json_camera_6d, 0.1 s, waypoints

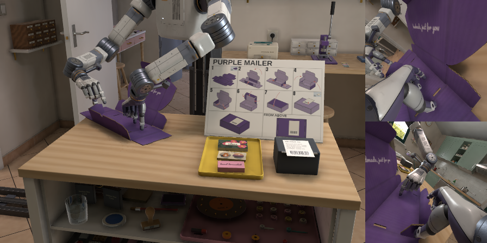R -334 -72 1550, 37 93 0, 48 -19 -86, 62, tips 14 -6 124, 15 99 126, 6 44 75, -10 40 66, -22 39 60. L -175 9 1503, 1 94 34, 44 30 -85, 43, tips 15 -9 124, 16 -90 125, 6 -43 73, -10 -41 64, -21 -39 59. Base. Camera 541, -1 -94 -34
{"right": {"position": [-0.334, -0.072, 1.550], "rotation": [0.798, -0.319, 0.511, 0.475, -0.189, -0.859], "gripper": 0.062, "thumb": [0.014, -0.006, 0.124], "index": [0.015, 0.099, 0.126], "middle": [0.006, 0.044, 0.075], "ring": [-0.010, 0.040, 0.066], "little": [-0.022, 0.039, 0.060]}, "left": {"position": [-0.175, 0.009, 1.503], "rotation": [0.900, -0.155, 0.408, 0.436, 0.301, -0.848], "gripper": 0.043, "thumb": [0.015, -0.009, 0.124], "index": [0.016, -0.090, 0.125], "middle": [0.006, -0.043, 0.073], "ring": [-0.010, -0.041, 0.064], "little": [-0.021, -0.039, 0.059]}, "base": [0.000, 0.000, 0.000]}

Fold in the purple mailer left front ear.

{"right": {"position": [-0.312, -0.060, 1.523], "rotation": [0.791, -0.324, 0.519, 0.483, -0.190, -0.855], "gripper": 0.061, "thumb": [0.015, -0.005, 0.125], "index": [0.015, 0.099, 0.126], "middle": [0.006, 0.044, 0.075], "ring": [-0.010, 0.040, 0.066], "little": [-0.021, 0.039, 0.060]}, "left": {"position": [-0.171, 0.022, 1.505], "rotation": [0.898, -0.161, 0.409, 0.440, 0.288, -0.851], "gripper": 0.048, "thumb": [0.015, -0.004, 0.124], "index": [0.015, -0.090, 0.125], "middle": [0.006, -0.043, 0.073], "ring": [-0.010, -0.041, 0.064], "little": [-0.021, -0.039, 0.059]}, "base": [0.000, 0.000, 0.000]}
